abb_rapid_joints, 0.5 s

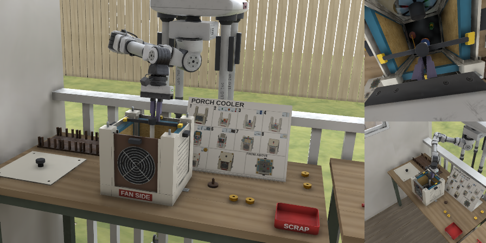R joints 48 105 -91 100 -83 81 53, 787 27 237, 17 0 -99, -1 -100 0, 9. Torso joints 657. Base. Camera 2147 493 658, -93 -25 -29, -27 96 3
MoveAbsJ [48.0,104.7,-90.5,100.3,-83.5,80.8,53.0], vmax, fine, tool0;
g_MoveTo 8.7;
Set_torso [656.5];
Set_base [0.0,0.0,0.0];

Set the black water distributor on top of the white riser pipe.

MoveAbsJ [48.0,104.1,-91.2,100.6,-84.2,80.1,53.3], vmax, fine, tool0;
g_MoveTo 0.0;
Set_base [0.1,0.0,0.0];
